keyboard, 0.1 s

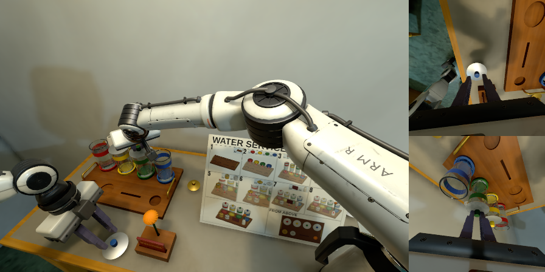R -245 419 479, -32 78 53, -85 0 -52, 16. L -275 523 210, 24 97 -5, 19 0 98, 33. Base. Head -14 38. Camera 588, 0 61 79, 100 0 0

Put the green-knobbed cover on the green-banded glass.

R> z17
